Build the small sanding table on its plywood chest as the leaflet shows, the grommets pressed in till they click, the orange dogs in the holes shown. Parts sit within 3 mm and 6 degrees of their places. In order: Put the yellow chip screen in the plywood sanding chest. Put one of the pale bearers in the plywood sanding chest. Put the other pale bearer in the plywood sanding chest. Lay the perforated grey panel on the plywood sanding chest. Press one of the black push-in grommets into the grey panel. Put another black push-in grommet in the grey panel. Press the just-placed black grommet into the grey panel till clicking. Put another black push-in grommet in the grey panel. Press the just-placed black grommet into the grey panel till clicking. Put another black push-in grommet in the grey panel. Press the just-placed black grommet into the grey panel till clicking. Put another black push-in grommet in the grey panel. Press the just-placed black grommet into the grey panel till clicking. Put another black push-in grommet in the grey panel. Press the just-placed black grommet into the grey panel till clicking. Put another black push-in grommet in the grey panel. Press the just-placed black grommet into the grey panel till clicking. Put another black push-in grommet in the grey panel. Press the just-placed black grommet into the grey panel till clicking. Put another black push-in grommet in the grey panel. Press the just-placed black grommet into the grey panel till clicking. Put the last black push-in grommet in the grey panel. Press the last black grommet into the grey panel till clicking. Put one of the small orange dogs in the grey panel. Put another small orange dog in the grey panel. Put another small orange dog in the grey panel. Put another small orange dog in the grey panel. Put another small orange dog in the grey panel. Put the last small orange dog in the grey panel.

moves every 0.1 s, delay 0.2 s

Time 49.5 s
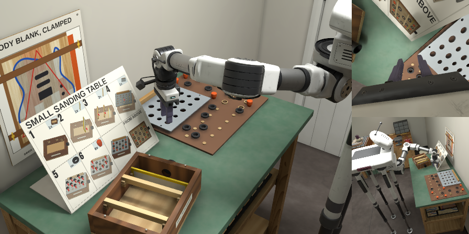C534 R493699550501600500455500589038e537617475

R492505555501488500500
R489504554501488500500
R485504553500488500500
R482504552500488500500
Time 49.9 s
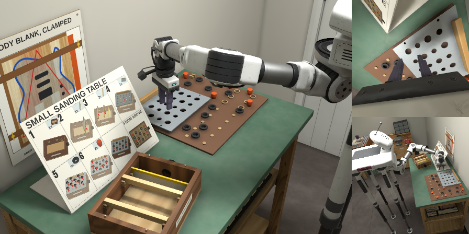C534 R490701571501600500441500581038e529620496

R480505550500488500500
R479505549501488500500
R480505547501488500500
R483505539500490501500
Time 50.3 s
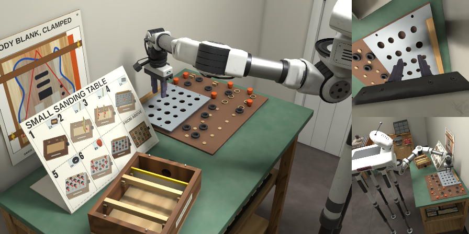C534 R481703596502600500426501567038e526627519

R487505528500493501500
R493506515
R497506504
hold
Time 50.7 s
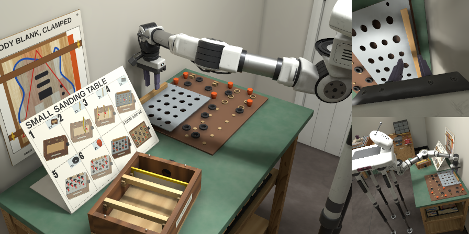C534 R476705609502600501419501559038e527633536

hold
hold
hold
hold
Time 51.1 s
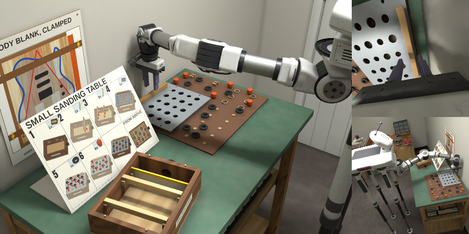C534 R475706608501600501419501559038e527633536

R498505499499500500493
R496510499499500501500
R496518499
R497522498499499501500
R499521499
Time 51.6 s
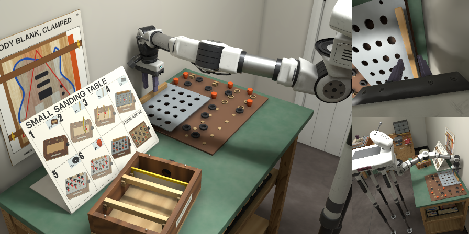C534 R474710608500600500419500559031e527636537

R499514500
R500507500
hold
R500500500
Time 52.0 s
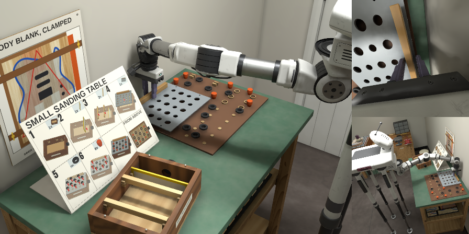C534 R474717608500600499419501558031e527639538

R500500500500500500469
hold
hold
hold
hold
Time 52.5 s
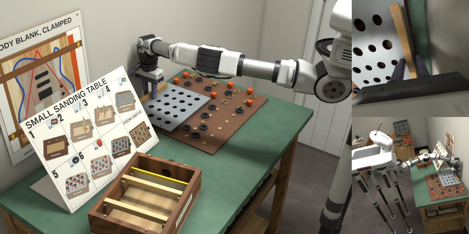C534 R474717608500600499419501558018e527639538

hold
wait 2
R500493500
R501486499
R508480493
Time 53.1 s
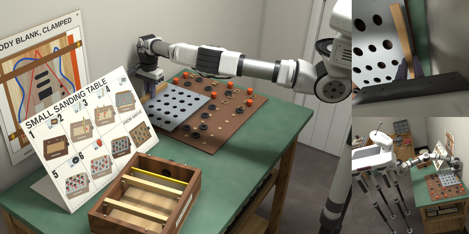C534 R474716608499600499419500558016e527639537

R516479486
R526481476500499499500
R536485468499498499500
R541487463499498499500e500476449
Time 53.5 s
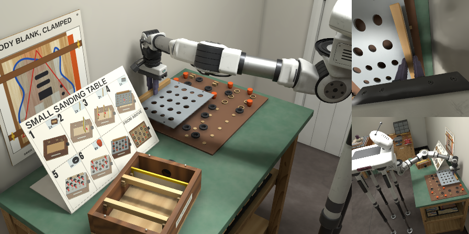C534 R480709602499600500418499558016e526630526

R542487462
R537487459499498498500
R531488454499498498500
R522487449499498498500
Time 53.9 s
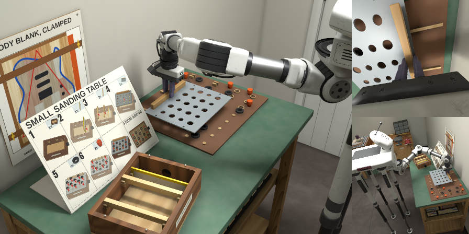C534 R497704586499600500417499555016e527620504

R514487446499498498500e514496447
R505488445499498499500e516501447
R497488444499498499500e519498452
R490487444499497499500e521497456
